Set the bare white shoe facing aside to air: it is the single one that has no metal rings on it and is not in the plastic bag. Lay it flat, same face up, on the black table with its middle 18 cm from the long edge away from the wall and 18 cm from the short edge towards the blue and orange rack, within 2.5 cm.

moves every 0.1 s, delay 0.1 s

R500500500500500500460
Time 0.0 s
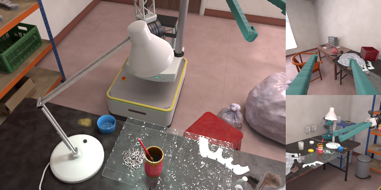C546 R623611453556537426418516446190e489534629

R495505497502500501460
R488514491504499502460
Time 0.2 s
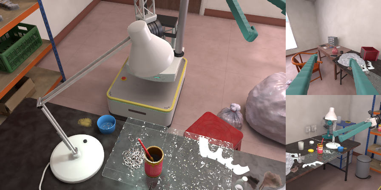C546 R622612453556538426418516446188e489534629

R481520486506498502460
R476523484508497502460
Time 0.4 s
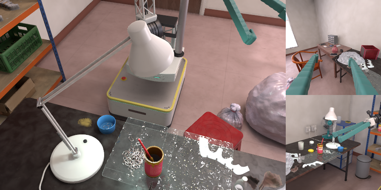C546 R618616450556542429418517445173e492534628

R473524484508497502460
R472523485508498501460
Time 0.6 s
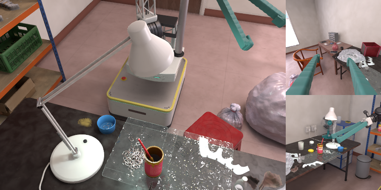C546 R613620447558547434420520443155e496533627

R472519487508498501460
R472516488507498500460
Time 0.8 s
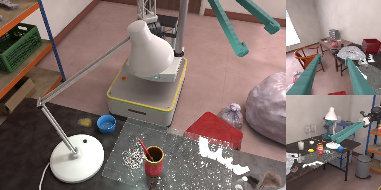C546 R607624444560550438422523442137e500533624

R472514489506498499460
R472509490505497498460
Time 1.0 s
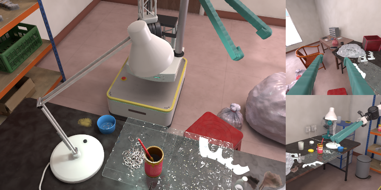C546 R601627441562552442423527442119e503532621

R471505491505497498460
R471504490505497497460
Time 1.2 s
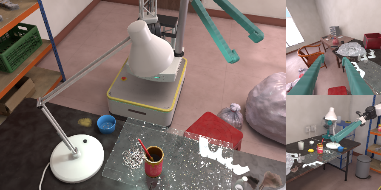C546 R593628439566553447426532440096e505532617

R470502488503498496460
R468500487502498495462
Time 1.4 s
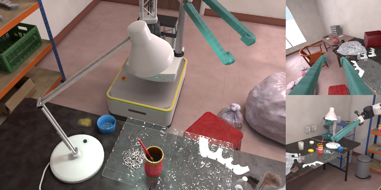C546 R586628436569551449429536439078e506532612

R466501484502499494500
R463506476502501494500
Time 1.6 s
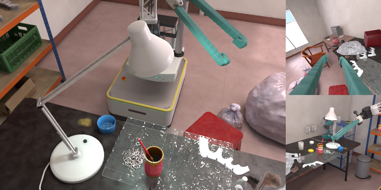C546 R581628434572549451431539439065e507532606

R466514469502504495500
R476525465502507497500
